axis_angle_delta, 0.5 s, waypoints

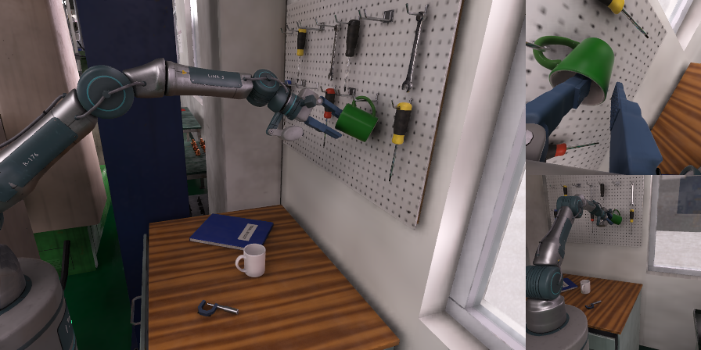R 919 -112 551, 79 -36 -49, -54 -3 -84, 36. Camera 305 -793 757, 45 82 -35, 88 -48 1

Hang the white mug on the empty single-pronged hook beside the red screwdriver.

position: -7.3 4.9 1.6; rotation: 0.93 -0.08 -0.36 12.7
